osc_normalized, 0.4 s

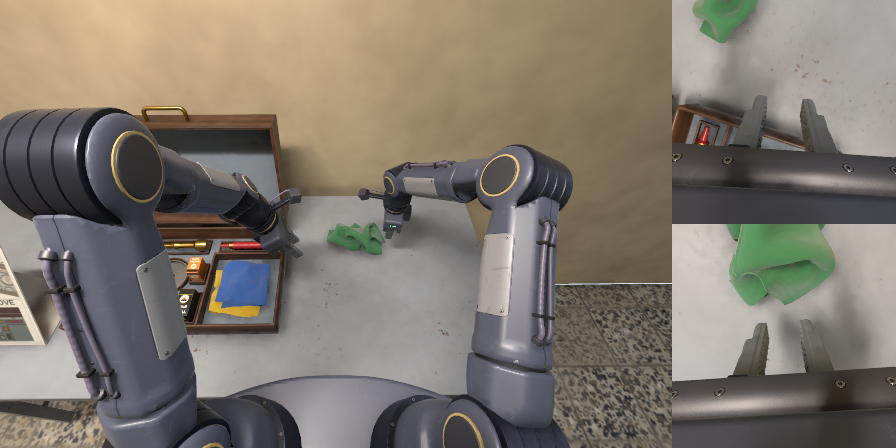R 594 -158 80, 9 -1 -100, 98 -16 9, 30. L 466 99 184, 11 -41 -91, -97 -26 0, 32. Base. Head 0 52. Camera 49 0 799, 62 0 -79, 0 -100 0

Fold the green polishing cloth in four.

[0.065, 0.061, -0.217, 0.014, 0.113, -0.112, 0.46, 0.002, 0.001, 0.001, 0.000, 0.000, 0.000, 0.42, 0.000, 0.000, 0.000, 0.000, 0.000]
